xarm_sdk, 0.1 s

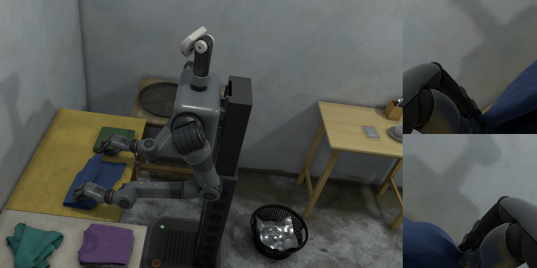R 447 -56 94, 73 -6 -68, 68 -5 73, 0, tips 16 38 123, 24 51 125, 6 51 126, -13 48 121. L 490 194 59, 73 -6 -69, -68 6 -73, 0, tips 15 -37 123, 24 -52 125, 6 -53 126, -13 -47 121. Base. Camera 63 1248 1384, -3 -76 -65, -99 -6 12
right.set_servo_cartesian([446.7, -56.0, 94.3, 132.9, 0.2, 85.3])
right.set_gripper_position(0)
right.move_thumb(15.8, 38.2, 123.4)
right.move_index(23.8, 51.3, 125.1)
right.move_middle(5.6, 51.2, 125.9)
right.move_ring(-12.6, 47.8, 120.5)
left.set_servo_cartesian([489.6, 194.0, 59.3, -133.3, 0.2, -94.7])
left.set_gripper_position(0)
left.move_thumb(14.7, -36.9, 123.3)
left.move_index(23.9, -52.3, 125.5)
left.move_middle(5.6, -53.2, 125.6)
left.move_ring(-12.6, -47.2, 120.7)
base.move(0.0, 0.0, 0.0)

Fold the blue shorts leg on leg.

right.set_servo_cartesian([434.6, -54.6, 82.4, 130.1, 0.0, 85.3])
right.move_thumb(23.6, 78.7, 100.1)
right.move_index(21.9, 25.6, 111.1)
right.move_middle(5.6, 36.5, 116.8)
right.move_ring(-12.2, 48.6, 120.5)
left.set_servo_cartesian([485.2, 194.5, 54.2, -130.6, 0.2, -94.7])
left.move_thumb(23.4, -78.6, 99.6)
left.move_index(21.9, -24.6, 111.2)
left.move_middle(5.6, -38.4, 117.3)
left.move_ring(-13.1, -47.7, 120.4)
